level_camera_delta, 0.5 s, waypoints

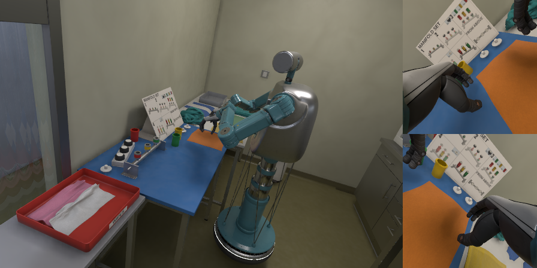R 214 612 1589, -2 100 1, -94 -2 33, 48, tips 15 15 124, 21 78 125, 4 78 125. L 150 612 1402, -2 100 1, 94 2 -33, 47, tips 15 -16 124, 21 -78 126, 4 -78 125. Base. Camera 724, 7 41 91, 98 -17 0

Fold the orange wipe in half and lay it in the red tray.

R496565529499498499501t500500500i500500500m500500500 L500565529500497500501t500500500i501499500m500500500 B500500500
